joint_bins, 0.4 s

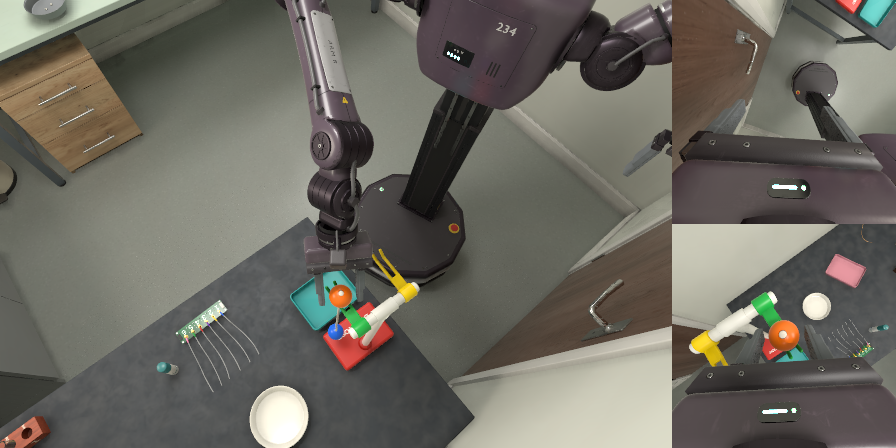R joints 117 13 -125 76 -35 15 126, 679 15 469, 44 35 -82, 62 -78 0, 58. L joints 25 147 -2 122 -84 59 110, 286 386 638, 0 0 -100, 0 -100 0, 110. Torso joints 889. Camera 852 93 1202, -36 -20 -91, -53 85 2

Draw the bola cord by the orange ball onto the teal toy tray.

127 129 128 129 129 126 128 9 127 128 128 128 128 128 128 255 128
